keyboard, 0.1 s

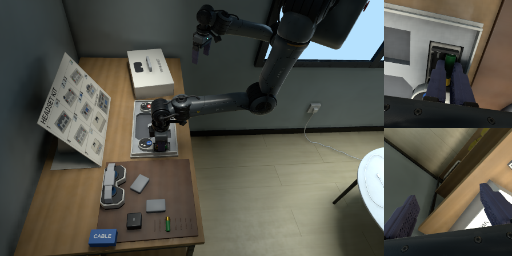R 98 682 1117, 0 100 0, -56 0 -83, 94. L -62 848 669, 0 100 0, 11 0 -99, 13. Base. Camera 882, 6 73 68, 100 -8 0

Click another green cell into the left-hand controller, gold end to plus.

L> z10
